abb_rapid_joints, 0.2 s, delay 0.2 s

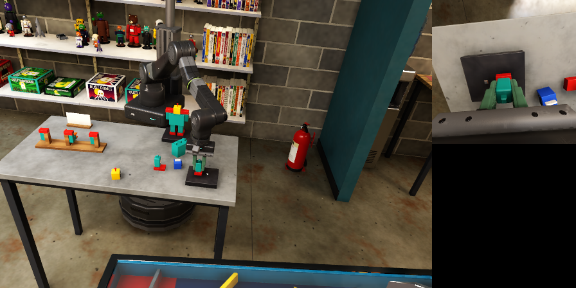R joints -48 66 40 0 75 35, 576 485 61, 0 -1 -100, 23 -97 1, 23. Torso joints 490. Base. Camera 1576 819 852, -81 -22 -54, -31 95 8
MoveAbsJ [-48.5,65.7,40.1,-0.1,74.5,35.3], vmax, fine, tool0;
g_MoveTo 23.4;
Set_torso [489.8];
Set_base [0.0,0.0,0.0];

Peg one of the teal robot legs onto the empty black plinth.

MoveAbsJ [-48.6,65.7,40.8,-0.4,73.5,35.5], vmax, fine, tool0;
g_MoveTo 0.0;
